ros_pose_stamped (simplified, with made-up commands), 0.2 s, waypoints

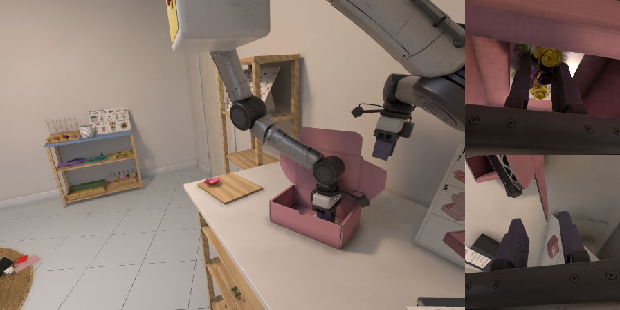R 435 -112 1052, -11 10 -99, 86 52 -4, 38. L 305 -55 826, 0 0 -100, -86 -52 0, 27. Base. Camera -136 -646 1293, 23 92 -31, 96 -27 -7
right_pose: {position: {x: 0.4353, y: -0.1118, z: 1.0523}, orientation: {x: -0.491, y: -0.868, z: -0.017, w: 0.071}}
right_gripper: {position: 0.0384}
left_pose: {position: {x: 0.3052, y: -0.0545, z: 0.8262}, orientation: {x: 0.871, y: -0.491, z: -0.001, w: 0.001}}
left_gripper: {position: 0.0266}
base: {forward: 0.0000, left: 0.0000, turn_left: 0.000}

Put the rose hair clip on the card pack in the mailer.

right_pose: {position: {x: 0.4356, y: -0.1117, z: 1.0523}, orientation: {x: -0.491, y: -0.868, z: -0.017, w: 0.071}}
left_pose: {position: {x: 0.3053, y: -0.0539, z: 0.8260}, orientation: {x: 0.871, y: -0.490, z: -0.001, w: 0.001}}
left_gripper: {position: 0.0426}
base: {forward: 0.0000, left: 0.0001, turn_left: 0.000}
